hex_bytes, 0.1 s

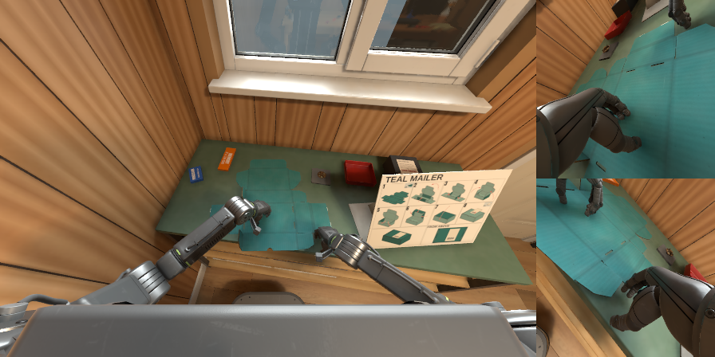R 192 698 210, -4 99 -11, -11 10 99, 41, tips 12 13 105, 19 67 106, 4 65 105, -10 66 102, -23 67 92. L -24 704 313, -4 100 -4, -69 -5 -72, 38, tips 13 -13 105, 18 -63 106, 4 -65 105, -10 -66 102, -23 -67 92. Base. Head 0 54. Camera 720, 0 81 59, 100 0 0

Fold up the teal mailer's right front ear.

8268037EA8008008008278008008008008008008008008008008008008008008008008008008008008007D0800800800800800800800800800800800800800800800800800800800800
